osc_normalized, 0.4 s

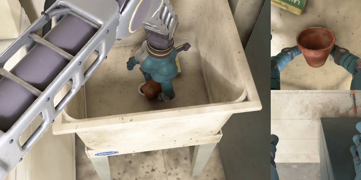R 651 44 265, 0 0 -100, 0 100 0, 202, tips 0 -119 232, 37 116 235, 0 116 235, -37 116 235. L 445 798 60, -4 -2 -100, 37 -93 0, 65, tips 0 48 232, 37 -125 232, 0 -45 234, -37 -125 232. Camera 332 169 1198, 3 48 -88, 99 -12 -3

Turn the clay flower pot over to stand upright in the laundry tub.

[-0.003, 0.002, -0.003, 0.000, 0.000, 0.000, -1.00, 0.000, 0.000, 0.000, 0.000, 0.000, 0.000, 0.000, 0.000, 0.000, 0.000, 0.000, 0.000, 0.194, -0.035, 0.091, 0.164, -0.378, 0.026, 0.50, 0.000, 0.000, 0.000, 0.000, 0.000, 0.000, 0.000, 0.000, 0.000, 0.000, 0.000, 0.000]
